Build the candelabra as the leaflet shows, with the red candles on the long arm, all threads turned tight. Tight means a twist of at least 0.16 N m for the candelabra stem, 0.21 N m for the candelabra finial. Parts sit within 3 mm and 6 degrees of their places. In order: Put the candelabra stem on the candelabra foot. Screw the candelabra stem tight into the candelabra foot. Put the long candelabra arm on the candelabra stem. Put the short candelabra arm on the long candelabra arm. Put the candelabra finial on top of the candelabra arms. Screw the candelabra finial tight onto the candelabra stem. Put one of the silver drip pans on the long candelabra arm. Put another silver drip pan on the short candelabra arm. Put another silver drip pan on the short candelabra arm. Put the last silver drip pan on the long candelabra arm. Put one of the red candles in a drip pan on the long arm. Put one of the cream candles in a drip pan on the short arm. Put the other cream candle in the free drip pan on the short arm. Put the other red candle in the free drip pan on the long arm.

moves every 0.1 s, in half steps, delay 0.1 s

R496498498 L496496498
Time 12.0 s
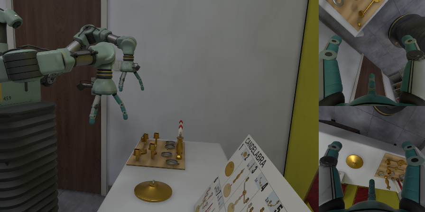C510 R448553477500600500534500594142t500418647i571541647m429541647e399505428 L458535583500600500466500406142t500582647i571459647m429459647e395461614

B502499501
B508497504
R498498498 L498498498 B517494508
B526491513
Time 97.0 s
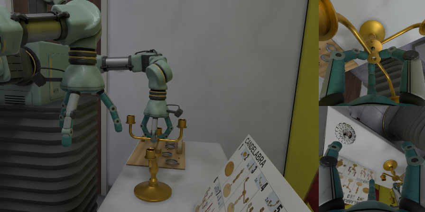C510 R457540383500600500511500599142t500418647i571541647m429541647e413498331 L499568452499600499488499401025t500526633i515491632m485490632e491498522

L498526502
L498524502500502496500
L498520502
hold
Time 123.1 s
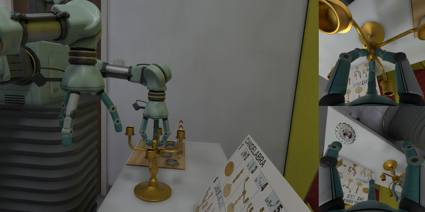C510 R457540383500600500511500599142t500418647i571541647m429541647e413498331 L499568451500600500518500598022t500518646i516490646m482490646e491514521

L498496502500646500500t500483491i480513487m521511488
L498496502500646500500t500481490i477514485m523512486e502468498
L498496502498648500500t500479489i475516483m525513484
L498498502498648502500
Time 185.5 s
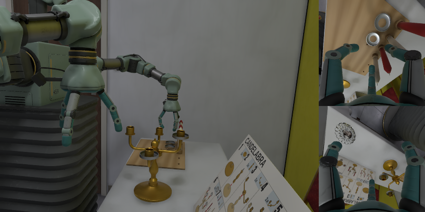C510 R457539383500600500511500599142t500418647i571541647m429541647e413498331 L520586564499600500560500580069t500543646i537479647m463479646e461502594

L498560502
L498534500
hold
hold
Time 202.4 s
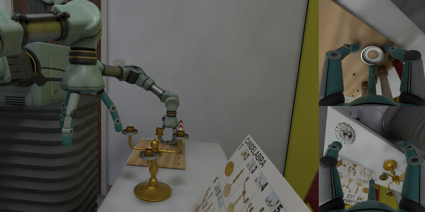C510 R457539383500600500511500599142t500418647i571541647m429541647e413499331 L521611582500600500557500582069t500542646i537479647m463479646e461516594

hold
Lt500496500i496502500m504502500
Lt500495500i496503500
Li496503500m504502500
Lt500495500i496503500m504502500
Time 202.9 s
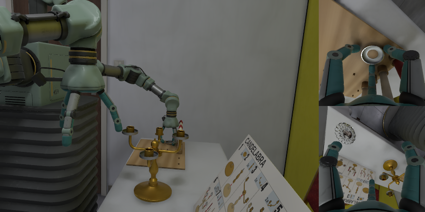C510 R457539383500600500511500599142t500418647i571541647m429541647e413499331 L521611582500600500557500582061t500538646i533481647m467481647e461516594

Lt500495500i495502500m504502500
Li495502500m504502500
Lt500501500i495502500m499500500
Lt500498499i498501499m502502499
Lt500494499i494504498m507505498
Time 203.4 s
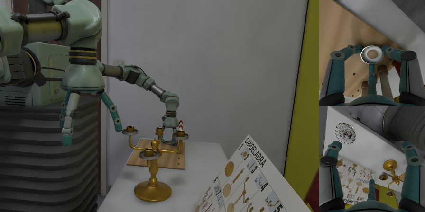C510 R457539383500600500511500599142t500418647i571541647m429541647e413499331 L521611582500600500557500582055t500536647i529483647m468481647e461516594

Lt500490498i491506497m512507497
Lt500490497i490506496m513507496
hold
Lm511508497
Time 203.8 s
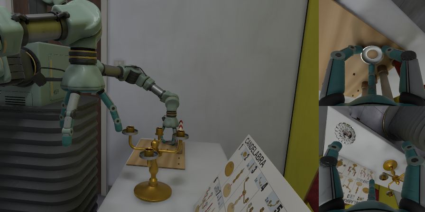C510 R457539383500600500511500599142t500418647i571541647m429541647e413499331 L521611582500600500557500582053t500534646i529484646m470481646e461516594

Lt500491498i490506497
hold
hold
L498472498
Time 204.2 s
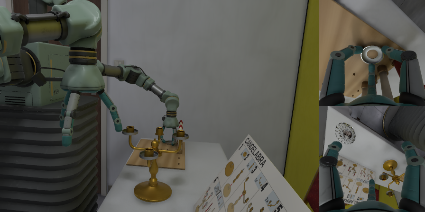C510 R457539383500600500511500599142t500418647i571541647m429541647e413499331 L521611582500600500557500582053t500535646i529484646m470482646e461516594

L498444498
L498408498
L496384494502500502500
L493370480e488432511
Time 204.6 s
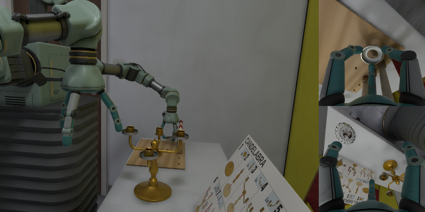C510 R457539383500600500511500599142t500418647i571541647m429541647e413499331 L521599582500600500557500582053t500535646i529484646m470482647e458510597

L490366462504500502500e492426504
L485378437504500504500
L482394413506500504500
L479416391508500506500
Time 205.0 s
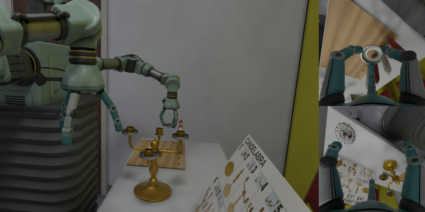C510 R457539383500600500511500599142t500418647i571541647m429541647e413498331 L520579574499600502557499582053t500535646i529484646m470482647e457498597

L477432377510500506500
L474444369510500506500i490505497m510509496
L474450365510500506500
L474452365510500506500
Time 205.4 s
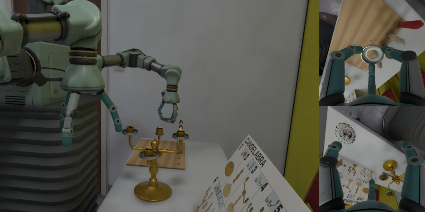C510 R457540383500600500511500599142t500418647i571541647m429541647e413498331 L517570556497600507557496582053t500535646i528484646m469482646e462493592

L472454365508500506500
L472454365508500506500
L472454367508500504500
L474454367510500504500e556462394
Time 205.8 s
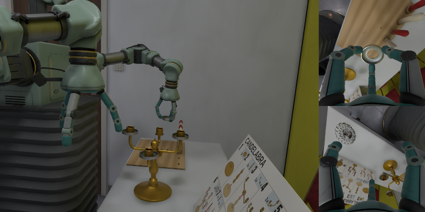C510 R457540383500600500511500599142t500418647i571541647m429541647e413498331 L512562531494599513557493582053t500535647i528484646m469482646e473486577

L474454367510500504500e551462386
L472454365510500506500e547464378
L472454365508500506500e543472374
L474454367508500506500e535472370
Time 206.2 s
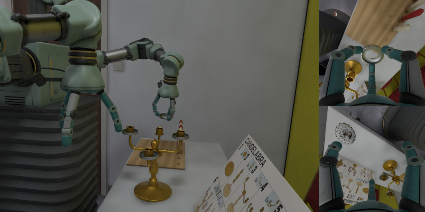C510 R457540383500600500511500599142t500418647i571541647m429541647e413499331 L509555509491598519557489581053t500535647i528484646m469483646e481480558

L474454369508500506500
L475460379508500504500
L477472393508500504500
L480502417
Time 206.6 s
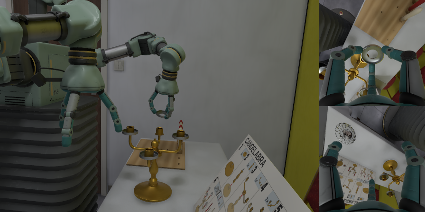C510 R457540383500600500511500599142t500418647i571541647m429541647e413499331 L505548488488596524558487581053t500535647i528484646m469483646e485476538

L485530441504500502500
L491548468
L495548486
L498534498t500490497i491506497
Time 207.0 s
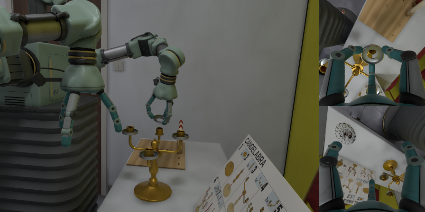C510 R457540383500600500511500599142t500418647i571541647m429541647e413498331 L503554480487596526558486580053t500535647i528484646m469483646e487480529

L498518502
L498508502
hold
hold
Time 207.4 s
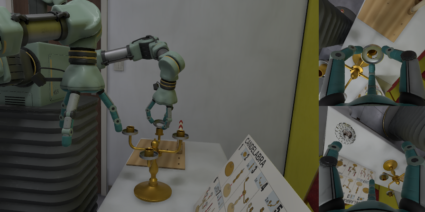C510 R457540383500600500511500599142t500418647i571541647m429541647e413498331 L503557480488596526558486580053t500535646i528484646m469483646e488482529

L498500504
hold
hold
hold
hold
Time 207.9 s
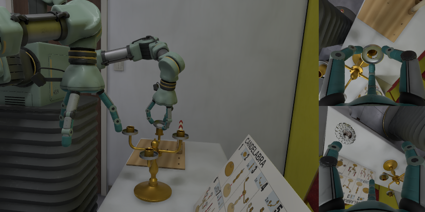C510 R457540383500600500511500599142t500418647i571541647m429541647e413498331 L503558480488596526558486580053t500535646i528484646m469483646e488482529

hold
hold
L498498504
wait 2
L496500504
L496504504
L496506502
L498506502
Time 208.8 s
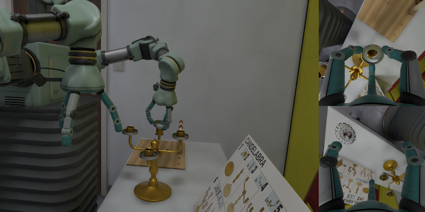C510 R457540383500600500511500599142t500418647i571541647m429541647e413498331 L503558481488596526558486580053t500535646i528484646m469483646e488482530

L498506504
L496506504
L496506506496500498500
L494506508492500496500
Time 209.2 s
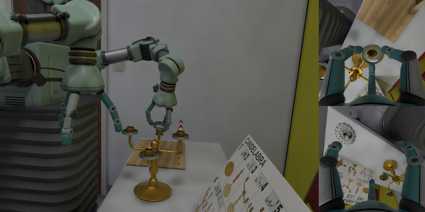C510 R457540383500600500511500599142t500418647i571541647m429541647e413498331 L503560481488596526558486580053t500535646i528484646m469483646e488484530

L494504510486500493500
L494504510482500491500
L494506510475500487500
L494508508471500487500
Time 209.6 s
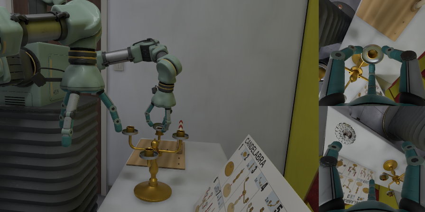C510 R457540383500600500511500599142t500418647i571541647m429541647e413498331 L503561482491598519557490581053t500535646i528484646m469482646e488485538

L496514508471500487500
L496516506474500489500i492506498m511507497
L496516504482500491500
L496516504488500495500
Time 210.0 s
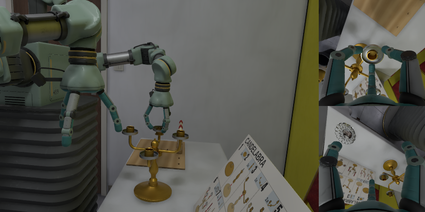C510 R457540383500600500511500599142t500418647i571541647m429541647e413499331 L503563482498600505557497582053t500535646i529484646m469482646e487489546

L496512502492500496500
L498510502
hold
L498502504500500500500
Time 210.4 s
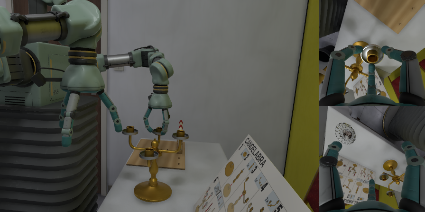C510 R457540383500600500511500599142t500418647i571541647m429541647e413499331 L503566482501600499557501582053t500534646i529484646m470482646e487492550

hold
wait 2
L498496502t500493498i493504498m508507498
Lt500498499i498501499m503502499
L498494502t500501500i501500500m499500500
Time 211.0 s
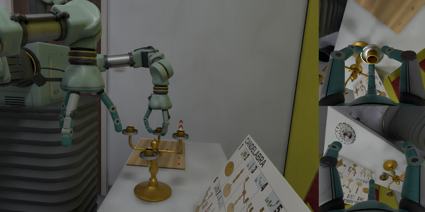C510 R457540383500600500511500599142t500418647i571541647m429541647e413499331 L503566482501600499557501582053t500535646i529484647m470482646e487492550

L498490502t500502500i502499500m498499500
L498468502t500503500i503498500m497498500
L498444504t500503500i503498500m497498500
L505424518i504498500m498499500
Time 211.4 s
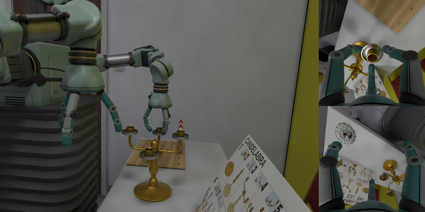C510 R457540383500600500511500599142t500418647i571541647m429541647e413499331 L503562482501600499557500582060t500538646i532482647m467480647e486490550

L512420536i502498500m499500500
L523442567t500501500
L534470593
L543496616
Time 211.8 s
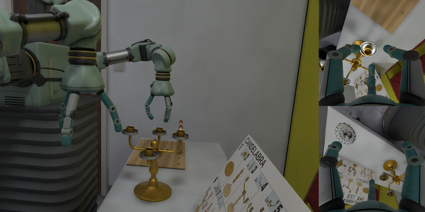C510 R457540383500600500511500599142t500418647i571541647m429541647e413499331 L506552490501600499557500582063t500540646i534481647m466480647e483484558

L549508628
L552512634
L552514636502500500500
L550514636
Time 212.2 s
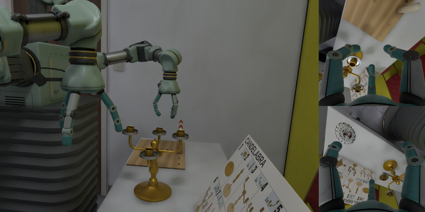C510 R457540383500600500511500599142t500418647i571541647m429541647e413499331 L514554512500600499557501582063t500540646i534480647m466480647e477486572

L550516636
L552516636
L552516636
L552514634
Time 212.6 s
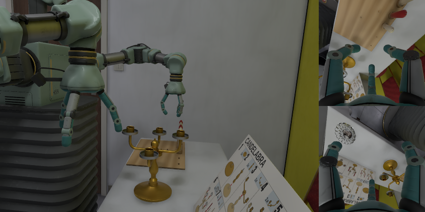C510 R457540383500600500511500599142t500418647i571541647m429541647e413499331 L522557531500600499557500582063t500540646i534480647m466480647e472488579

L550514630
L543518616
L536524599502500500500e498514506
L525542571
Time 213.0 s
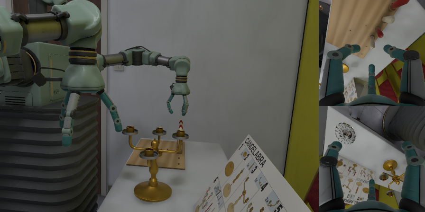C510 R457539383500600500511500599142t500418647i571541647m429541647e413499331 L530560552500600499557501582063t500540646i534480647m466480647e468491585

L516558547
L507564524
L503554512
L500532502
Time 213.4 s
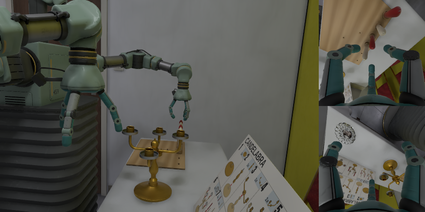C510 R457540383500600500511500599142t500418647i571541647m429541647e413499331 L533570560500600500557500582063t500540646i534480647m466480647e469496586

L498514500
hold
hold
hold
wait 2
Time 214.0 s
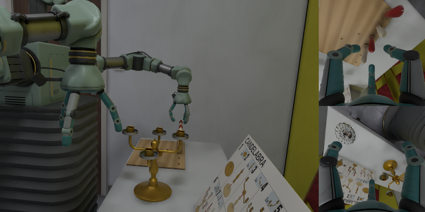C510 R457539383500600500511500599142t500418647i571541647m429541647e413498331 L533572560500600500557500582063t500540646i534480647m466480647e469497586

L498498498
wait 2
L498516498t500492500i493504500m507505500
L498536496t500488500i490506500m510506500
L498556496t500489500i490505500m510506500
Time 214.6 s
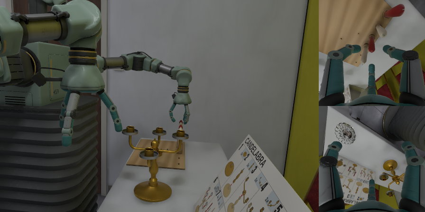C510 R457539383500600500511500599142t500418647i571541647m429541647e413498331 L533575559500600500557500582051t500533646i529483647m471483647e469498585

L498564498t500497499i495503499m505503499
L498570500t500498500i498501500m502501500
L498572500t500498500i497502499m503502499
L498564500t500494499i493504498m507504498
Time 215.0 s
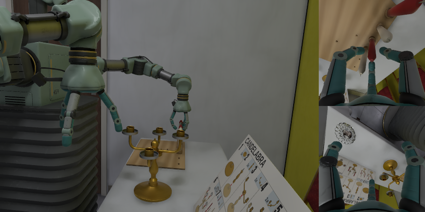C510 R457540383500600500511500599142t500418647i571541647m429541647e413498331 L533586559500600500557500582039t500528646i524486646m476486646e471505584

L498552500t500499500i499501500m501501500
L498538500i502499501m498499501
L498528500t500502501
L498516500
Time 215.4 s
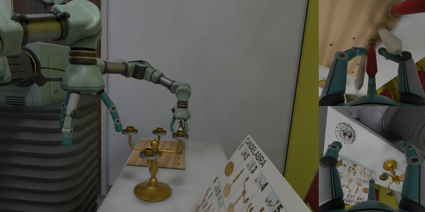C510 R457539383500600500511500599142t500418647i571541647m429541647e413498331 L533593559500600500557500582036t500526646i522487646m478487646e472509583

hold
hold
hold
Lt500496500i496502500m503502500
Lt500495500m504502500
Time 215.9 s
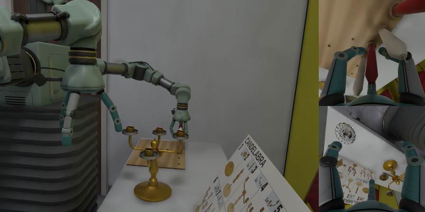C510 R457539383500600500511500599142t500418647i571541647m429541647e413498331 L533595559500600500557500582038t500527647i523487647m477487646e472510583

Lt500495500i496502500m504502500
Lt500495500i496502500m504502500
Lt500495500i496502500m504502500
Lt500495500i496503500m504503500
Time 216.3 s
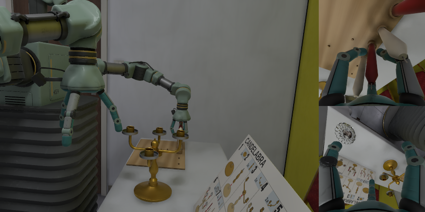C510 R457539383500600500511500599142t500418647i571541647m429541647e413498331 L533595559500600500557500582025t500519647i518490647m482489647e472510583

Lt500495500i496503500m504503500
Lt500495500i496503500m504503500
Lt500500499i499500500m505502500
Lt500497499i496502498m503501499
Lt500492496i490506494m509505495
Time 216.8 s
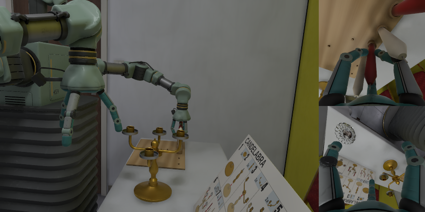C510 R457539383500600500511500599142t500418647i571541647m429541647e413498331 L533595559500600500557500582018t500516647i516491648m485492647e472510583

Lt500489495i487508493m511506493
hold
hold
L498490500t500491496
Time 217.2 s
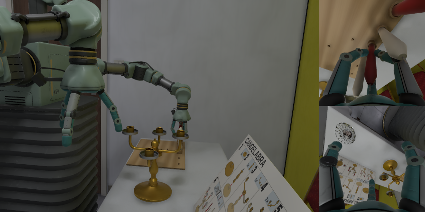C510 R457540383500600500511500599142t500418647i571541647m429541647e413498331 L533595559500600500557500582016t500515646i515491646m487492646e472510583

L498482500
L498474500
L496472500
L496470500
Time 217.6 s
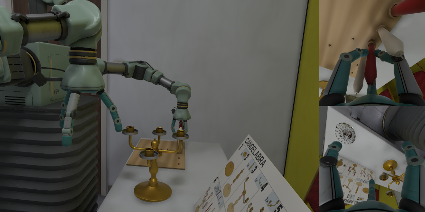C510 R457539383500600500511500599142t500418647i571541647m429541647e413498331 L533593559500600500557500582016t500515646i515491646m487492646e471508583

L496464500
L498446500
L498424500
L498396500
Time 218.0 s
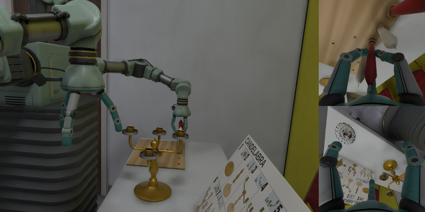C510 R457540383500600500511500599142t500418647i571541647m429541647e413499331 L533587559500600500557500582016t500515646i515491646m487492646e470504585

L496378498
L496366494
L493362484e496424490
L488368464
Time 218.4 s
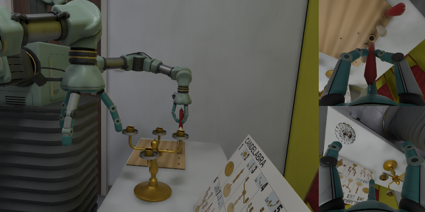C510 R457539383500600500511500599142t500418647i571541647m429541647e413498331 L533570559500600500557500582016t500515646i515491646m487492646e469497586

L481380441
L472404413
L465428393
L461450378
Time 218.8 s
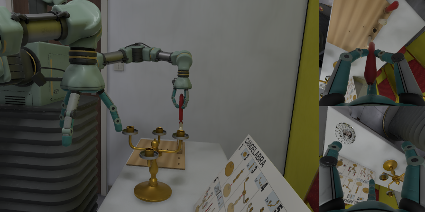C510 R457539383500600500511500599142t500418647i571541647m429541647e413498331 L531549549500600500557500582016t500515646i515491646m487492646e469484582

L458466372
L458476368498500502500
L458480368
L458480368m509507495
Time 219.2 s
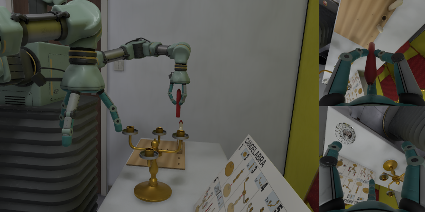C510 R457540383500600500511500599142t500418647i571541647m429541647e413498331 L524543528500600500557500582016t500515646i515491646m487492646e473480574

L458480368
L458480368
L458480368
L458480370
